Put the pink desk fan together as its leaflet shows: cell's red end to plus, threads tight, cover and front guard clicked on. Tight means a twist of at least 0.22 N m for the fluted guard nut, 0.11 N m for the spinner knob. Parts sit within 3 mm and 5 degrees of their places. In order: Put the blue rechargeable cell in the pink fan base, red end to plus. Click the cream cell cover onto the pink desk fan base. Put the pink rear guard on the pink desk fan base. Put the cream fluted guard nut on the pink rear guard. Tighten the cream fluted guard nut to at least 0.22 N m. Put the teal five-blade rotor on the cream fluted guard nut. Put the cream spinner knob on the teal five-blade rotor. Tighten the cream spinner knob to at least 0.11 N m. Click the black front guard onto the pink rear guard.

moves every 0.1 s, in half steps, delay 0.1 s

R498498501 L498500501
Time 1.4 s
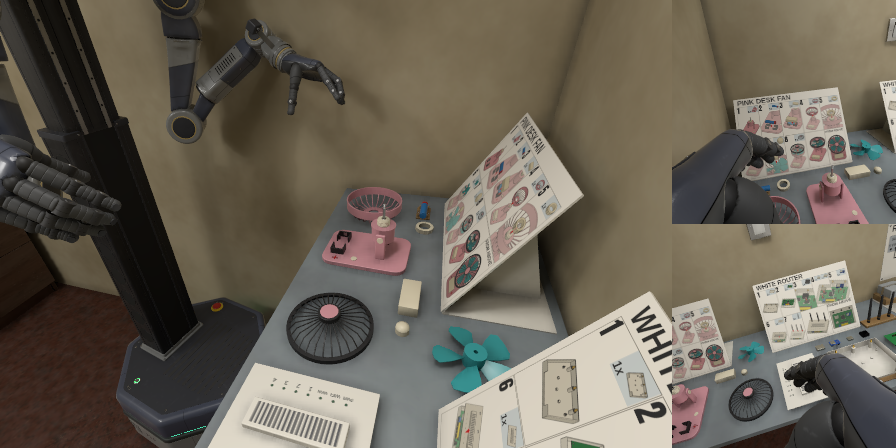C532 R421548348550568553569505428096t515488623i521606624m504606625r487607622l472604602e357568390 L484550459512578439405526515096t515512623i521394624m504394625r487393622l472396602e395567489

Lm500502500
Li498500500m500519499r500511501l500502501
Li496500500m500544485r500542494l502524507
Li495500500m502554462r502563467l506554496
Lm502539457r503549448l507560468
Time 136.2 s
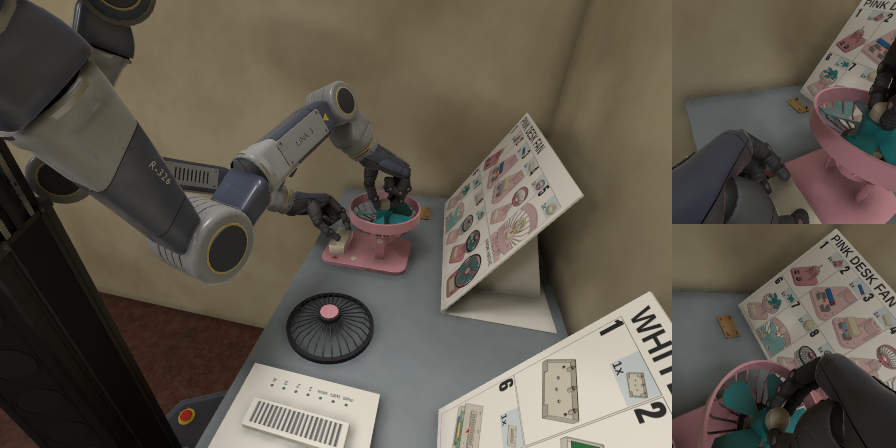C532 R521589409499600501600501508016t513531624i524561625m507562625r490541557l478541552e457556342 L498613419562570463447502415020t520477624i517429625m506456573r491460564l479460558e383557387

R500498500497560499500t501503499i500499499m500499499r500501500l500501500
Rt500499500i500501500m500501500r500500501l500500501
R502498499500502500500t500498500i500502500m501502500r500499501l500499501
R502498499500490500500t501497500i500503500m500503500
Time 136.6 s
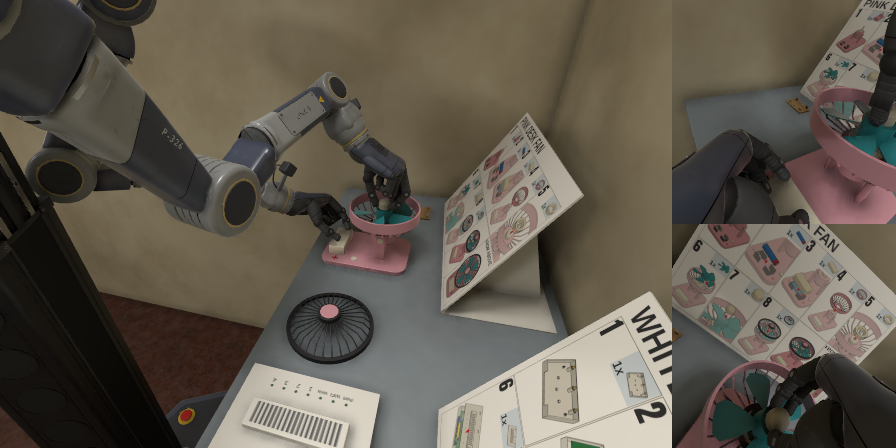C532 R521589409500600500596500472019t513529624i525563625m506564625r490541557l478541552e458551349 L498613419562570463447502415020t520478624i517429625m506456573r491460564l479460558e383557387

R500500500500450500500t501496500i500505500m500504500
R499502498501410502500t502496500i499505500m500504500r500500502l500500502
R498502497500394500500t501498500r499501505
R499500498500390500500r500500505l501499505
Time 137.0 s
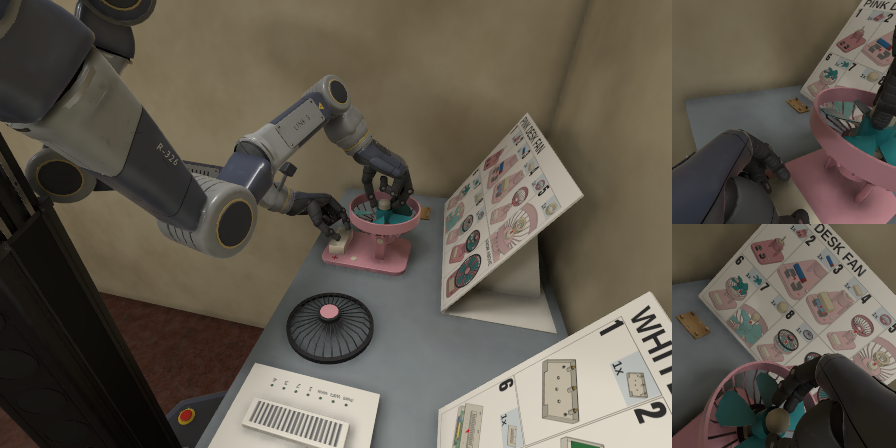C532 R521589409499600500599501517029t514524624i524568625m507568625r491540559l478541553e457559337 L498613419562570463447502415020t520478624i517429625m506456573r491460564l479460558e383557387

R500500500500392500500r500500503
R501498502502394499500t501505500i500497500m500496500r500499504l501499504e542504457
R500500500503394501500i500491500m500495500r500500503
R501500497501400502500t500505500i500494500m500495500
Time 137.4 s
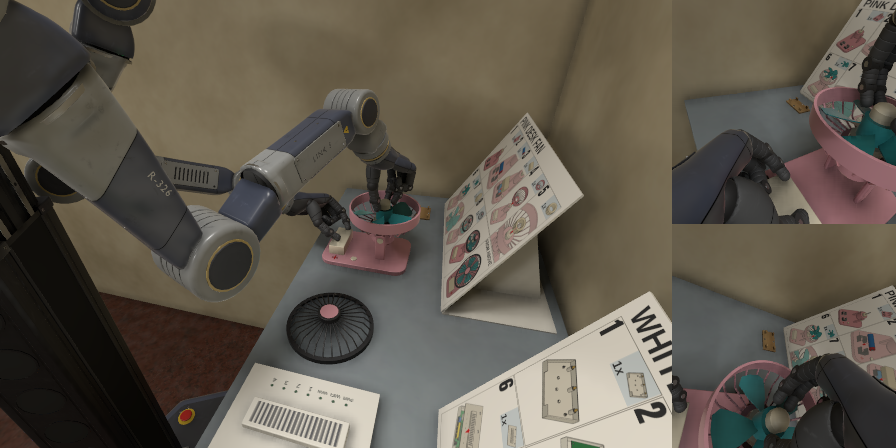C532 R521588409501600499556500583025t515526624i524567625m507567625r490540565l479539559e464560329 L498613419562570463447502415020t520477624i517429625m506456573r491460564l479460558e383557387

R500498500501434502500t500504500i500496500m500495500
Rt500499500i500501500m500495500
R500500500501496502500t500506498i499497499m499498499
Rt500512497i499494499m499497498r500500497l500500498
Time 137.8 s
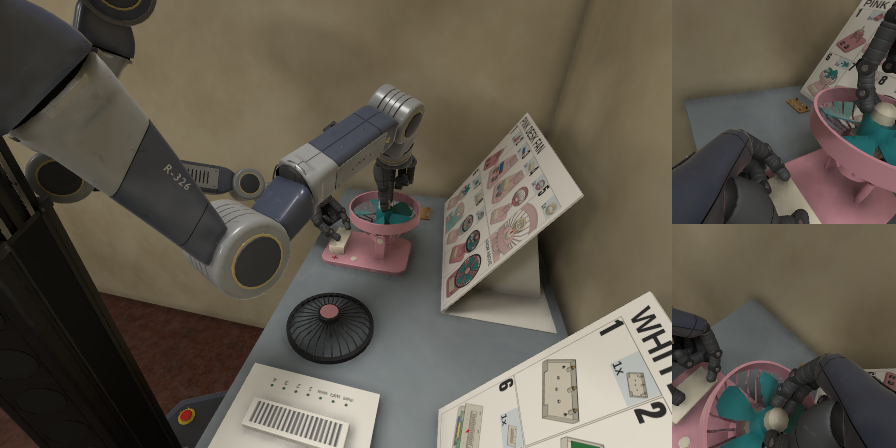C532 R521588409500600500520500598020t515527625i524564626m507562626r490540566l479539559e469558329 L498613419561570463447502415020t520478624i517429625m506456573r491460564l479460558e383557387

R499500498500502500500t500511497i499495499
R500500500500524500500t501516495i499492497m500495497r500500497l501500497
R498500501500550500500t502523492i498488496m500490496r500500497
R500500500500562500500t503525491i498487496m500489496l501501498
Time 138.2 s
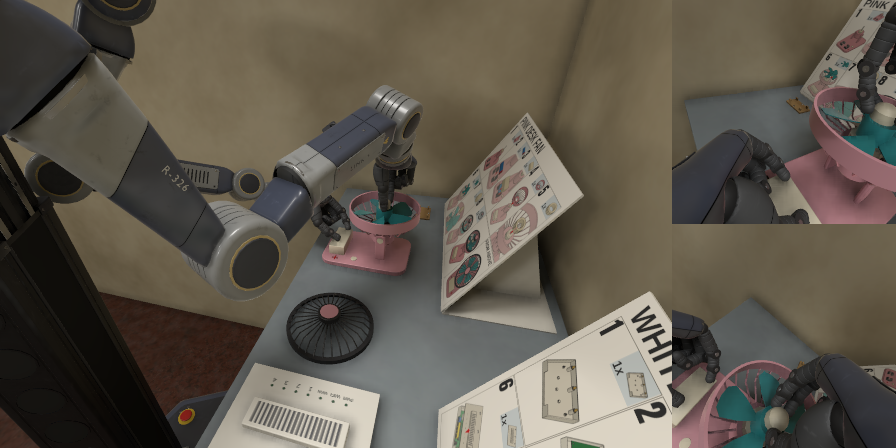C532 R521589409500600500532500595017t515530624i524562625m506562624r490540562l479539557e466559328 L498613419561570463447502415020t520478624i517429625m506456573r491460564l479460558e383557387

R500498500500564500500t503525491i498487496m500489496r500500497l500500498
R500498500500564500500l500500498
R500498500500564500500m499489495r500500497l500500498
R500498500500564500500i497488496l500501498
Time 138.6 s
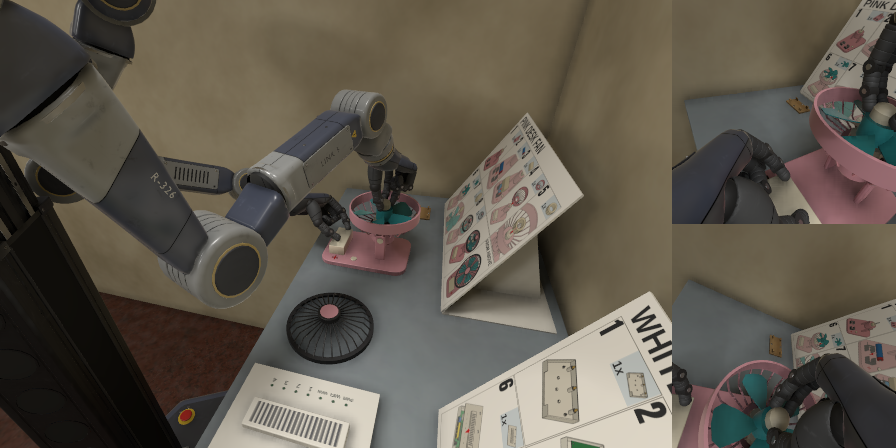C532 R521589409500600500573500569016t514531624i525561625m506562625r491540559l479539554e461561330 L498613419562570463447502415020t520478624i517429625m506456573r491460564l479460558e383557387

R501498502499562498500t504523492i497489496m499490496r499501498l500501498
R501498502499540498500t504522492
R500498500500516500500t504524491l500501499
Rt504526490i498487495m500489495r500501499
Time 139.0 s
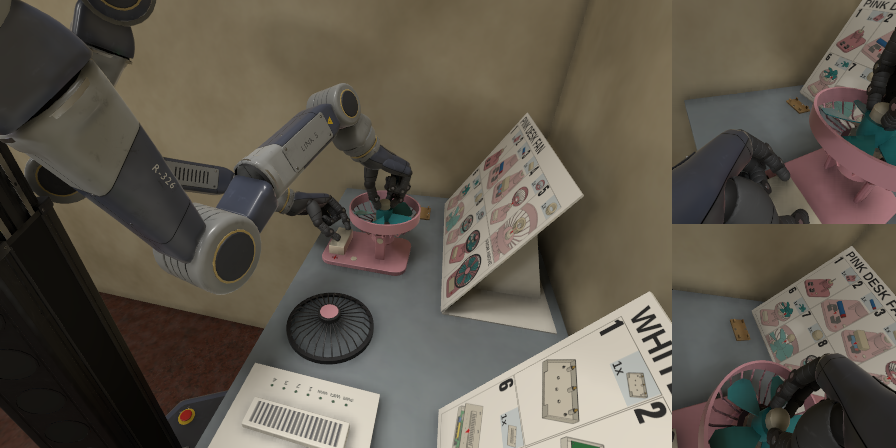C532 R521589409501600500592499539015t514531624i524561625m505561625r490541557l479541552e459560333 L498613419562570463447502415020t520478624i517429625m506456573r491460564l479460558e383557387

Rt504521492i498490496m500492496l500501499
R502498499498502501500t504521493r500502499
R500498500498522501500
R500498500500546500500t503522492i498488496m500491496
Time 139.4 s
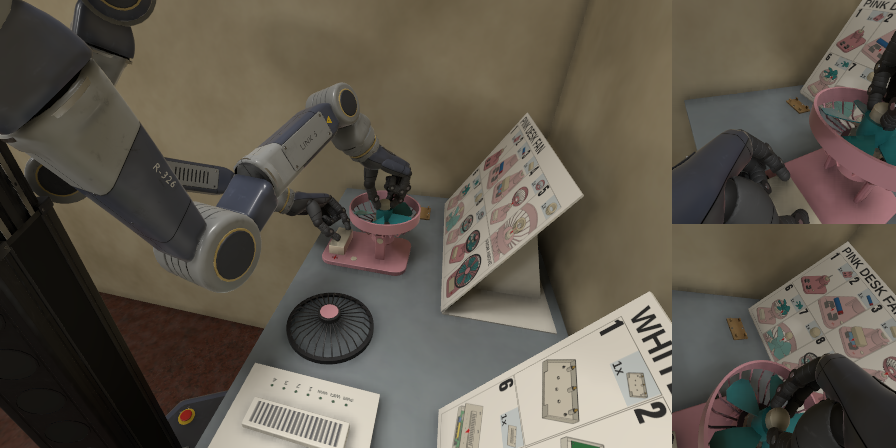C532 R521589409500600500593500535015t515531624i524561625m505561624r490542556l478542551e460559335 L498613419562570463447502415020t520478624i517429625m506456573r491460564l479460558e383557387

R500498500500558500500t504523492
R502498499500556500500
R502498499500536500500t506526490i497487495m500489495
R502498499500514500500t508529488i497486495m500487494
